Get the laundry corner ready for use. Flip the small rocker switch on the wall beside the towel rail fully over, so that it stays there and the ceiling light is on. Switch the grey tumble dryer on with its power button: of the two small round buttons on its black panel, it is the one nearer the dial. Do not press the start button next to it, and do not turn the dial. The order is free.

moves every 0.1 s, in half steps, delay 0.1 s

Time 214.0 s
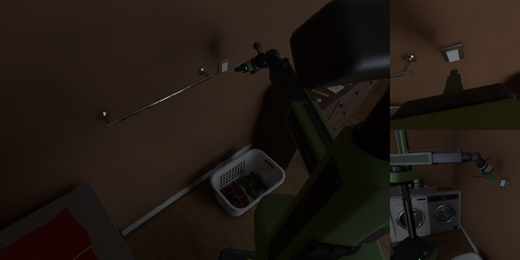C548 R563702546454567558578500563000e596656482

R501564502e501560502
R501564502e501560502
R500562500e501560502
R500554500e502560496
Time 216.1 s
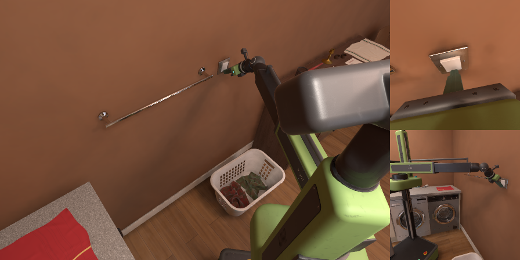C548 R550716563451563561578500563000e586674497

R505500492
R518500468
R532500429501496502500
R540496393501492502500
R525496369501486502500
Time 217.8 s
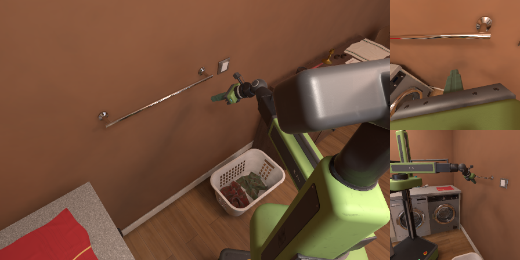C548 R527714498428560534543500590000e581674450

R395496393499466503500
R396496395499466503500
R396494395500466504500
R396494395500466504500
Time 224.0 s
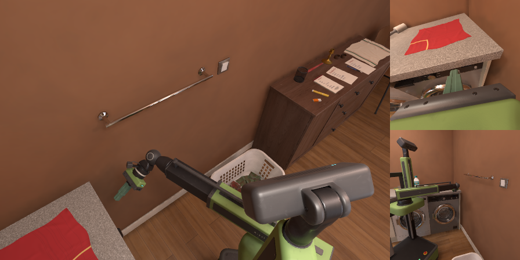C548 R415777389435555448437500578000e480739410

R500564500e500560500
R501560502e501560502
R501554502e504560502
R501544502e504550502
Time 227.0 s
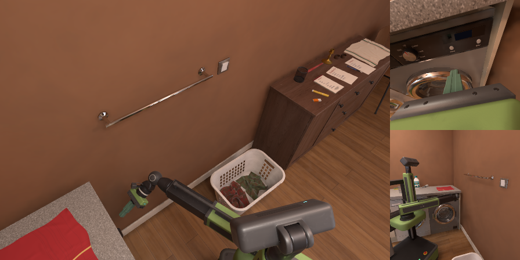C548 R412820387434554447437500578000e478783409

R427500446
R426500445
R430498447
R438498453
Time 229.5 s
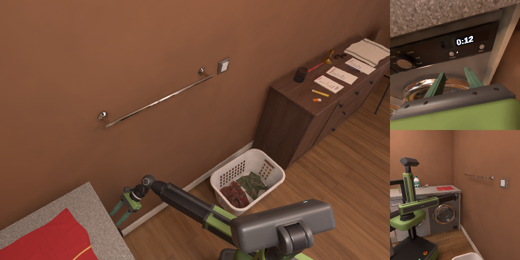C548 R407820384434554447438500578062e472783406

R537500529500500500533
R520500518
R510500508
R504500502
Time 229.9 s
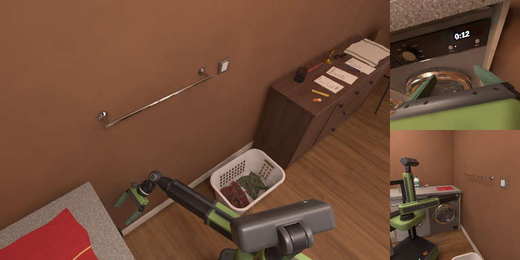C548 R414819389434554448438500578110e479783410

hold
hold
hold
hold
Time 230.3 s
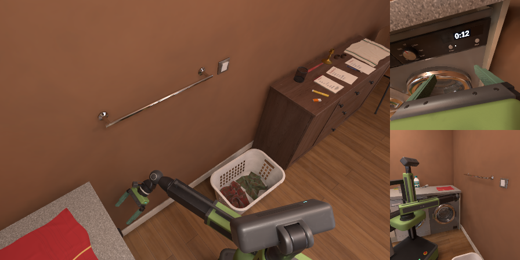C548 R414819389434554447438500578110e479783411

hold
hold
hold
hold
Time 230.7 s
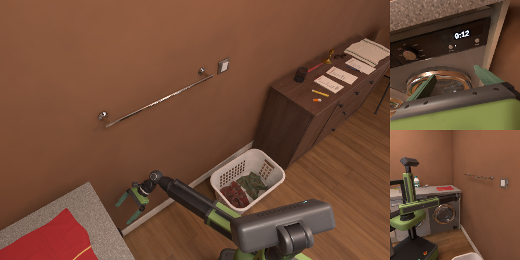C548 R414819389434554447438500578110e479783411

done
